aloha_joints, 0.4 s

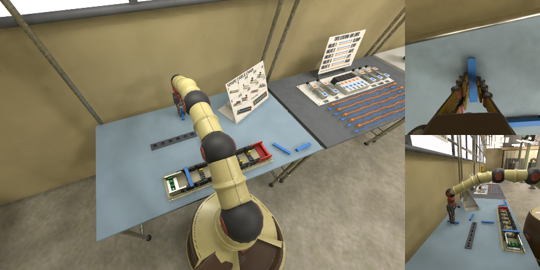R joints 16 65 14 38 0 63 7, 820 -232 842, 0 0 -100, -40 -92 0, 19. Torso joints 249. Base. Camera 42 145 1732, 47 -35 -81, -59 -81 0
[0.287, 1.129, 0.252, 0.664, 0.003, 1.093, 0.119, 0.14, 0.249, 0.000, 0.000, 0.000]

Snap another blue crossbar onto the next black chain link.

[0.287, 1.046, 0.270, 0.722, 0.001, 1.097, 0.115, 0.08, 0.249, 0.000, 0.000, 0.000]
